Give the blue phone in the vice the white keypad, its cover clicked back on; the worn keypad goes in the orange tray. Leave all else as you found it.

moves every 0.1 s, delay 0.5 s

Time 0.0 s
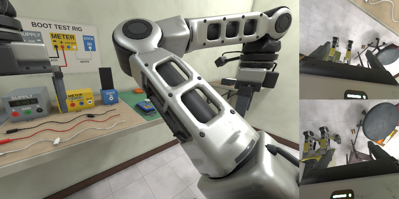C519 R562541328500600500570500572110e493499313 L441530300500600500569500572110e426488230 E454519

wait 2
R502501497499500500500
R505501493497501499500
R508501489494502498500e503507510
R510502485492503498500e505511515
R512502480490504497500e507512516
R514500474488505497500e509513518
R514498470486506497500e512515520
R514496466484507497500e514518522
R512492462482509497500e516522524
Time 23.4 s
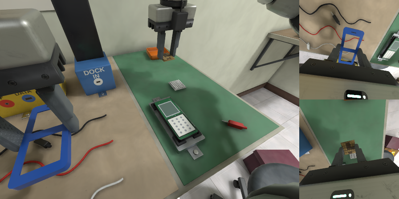C544 R511545346497600505591500542034e576510313 L464540271500600500591500542051e398480243 E485544

R497514539502500500500
R498517526
R498516513
R499510505
hold
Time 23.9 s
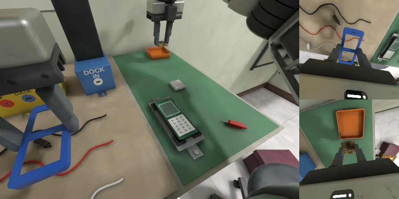C544 R509546375496600507591501542034e558511318 L464540271500600500591500542051e398480243 E485544

hold
hold
hold
R499509500
R499517500
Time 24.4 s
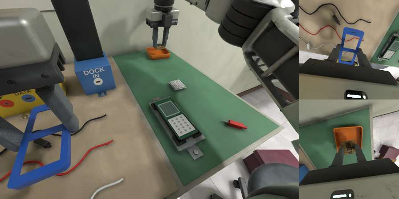C544 R508552384496600509591500542034e545515319 L464540271500600500591500542051e398480243 E485544

R500521501501500501500
R500519501
R500512501
R499506501
hold
R500501500500500499510
R500500500500500500509
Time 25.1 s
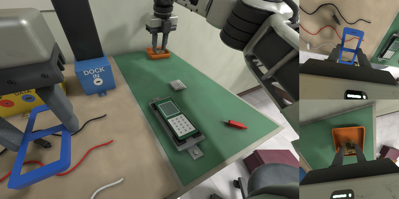C544 R508558384496599509591500542034e548518320 L464540271500600500591500542051e398480243 E485544

R500500500500500500500
hold
hold
hold
hold
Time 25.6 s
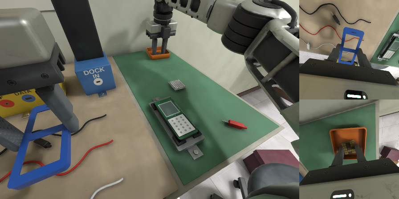C544 R508561385496599509591500542034e549519320 L464540271500600500591500542051e398480243 E485544

hold
R500494500
R501487499
R501475494
R503469486499500500496
R506476472498501500500
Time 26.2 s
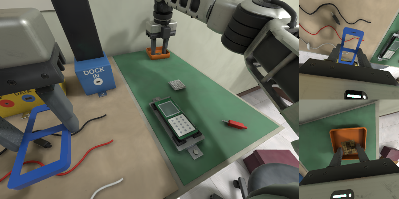C544 R508561385496599509591500542043e549519320 L464540271500600500591500542051e398480243 E485544

R509489460498501499500
R511497452497502498500
R511499449497502499500e541497491
R511500448497502499500e538497489
R512500447496501499500
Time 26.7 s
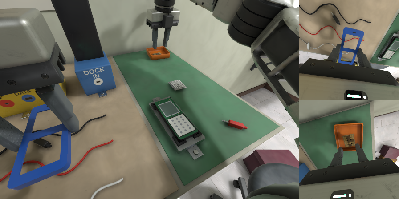C544 R509551380496600509591500542039e551515319 L464540271500600500591500542051e398480243 E485544

R511500447496501499500
R511501448496502499500
R510504452496502499500
R509509459497501499500
R506512472
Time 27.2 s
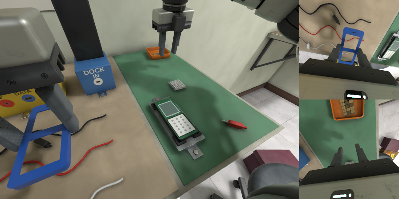C544 R514549354498600505592500539039e573513315 L464540271500600500591500542051e398480243 E485544

R503512485
R501508494e503500498
R500504498
hold
hold
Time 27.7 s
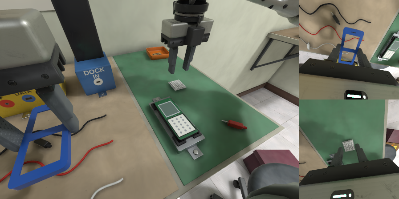C544 R520551330500600501593500537039e586514310 L464540271500600500591500542051e398480243 E485544

hold
hold
hold
R499506501
R499512502499500500500
R499516502
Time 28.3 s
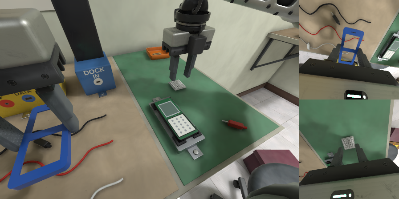C544 R520554327500600500593500537039e588515309 L464540271500600500591500542051e398480243 E485544

R499515501
R500510501
hold
R500501500
R500500499500500500481
hold
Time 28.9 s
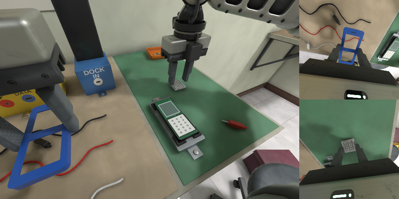C544 R520559328500600499593500537039e588517309 L464540271500600500591500542051e398480243 E485544

R500500500
hold
hold
hold
R500495500
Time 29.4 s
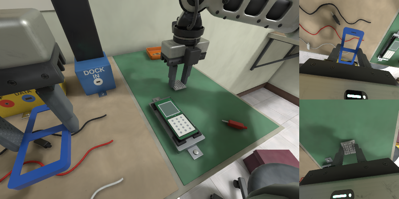C544 R520561328500600499593500537034e588518309 L464540271500600500591500542051e398480243 E485544

R500488499
R499478497
R498472491
R497476477500499500500
R496484463500498500500e502488495
R495493455500498500500e501488495
R494498453500498500500e499489496
R493500452500498500500
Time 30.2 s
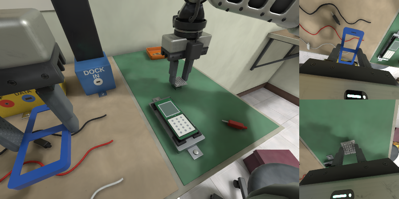C544 R520556327500600499593500537034e588516309 L464540271500600500591500542051e398480243 E485544

R493501453499498500500
R494503458499498500500
R496506465
R497508476
R498508487
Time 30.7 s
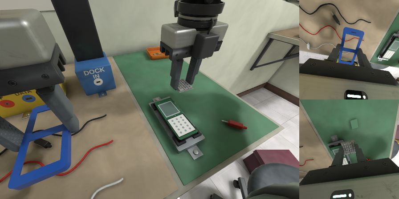C544 R517549308500600501592500540034e588510307 L464540271500600500591500542051e398480243 E485544

R499506495
hold
R500500500
hold
R500500500
